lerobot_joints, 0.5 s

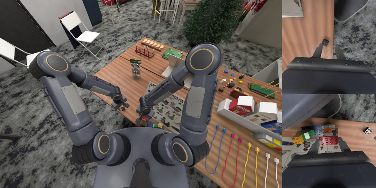R joints -20 47 20 131 -65 35 -55, 268 -28 153, 0 0 -100, 44 90 0, 63. L joints 9 45 15 124 -70 33 -64, 360 160 112, 0 -1 -100, -74 67 0, 43. Torso joints 575. Base. Head 0 58. Camera 41 1 834, 53 0 -85, 0 -100 0
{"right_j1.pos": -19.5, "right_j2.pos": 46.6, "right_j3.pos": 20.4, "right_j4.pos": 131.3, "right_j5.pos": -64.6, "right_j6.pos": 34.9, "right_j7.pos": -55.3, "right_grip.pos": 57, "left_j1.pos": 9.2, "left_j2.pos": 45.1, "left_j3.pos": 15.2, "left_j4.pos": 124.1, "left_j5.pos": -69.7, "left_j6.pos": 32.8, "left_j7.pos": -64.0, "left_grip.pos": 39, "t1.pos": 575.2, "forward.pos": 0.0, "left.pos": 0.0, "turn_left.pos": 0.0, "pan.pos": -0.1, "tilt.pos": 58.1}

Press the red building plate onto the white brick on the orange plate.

{"right_j1.pos": -20.4, "right_j2.pos": 49.6, "right_j3.pos": 18.1, "right_j4.pos": 131.1, "right_j5.pos": -69.2, "right_j6.pos": 32.8, "right_j7.pos": -51.3, "right_grip.pos": 48, "left_j1.pos": 9.2, "left_j2.pos": 45.1, "left_j3.pos": 15.2, "left_j4.pos": 124.1, "left_j5.pos": -69.7, "left_j6.pos": 32.8, "left_j7.pos": -64.0, "left_grip.pos": 39, "t1.pos": 575.1, "forward.pos": 0.0, "left.pos": 0.0, "turn_left.pos": 0.0, "pan.pos": 0.0, "tilt.pos": 57.9}
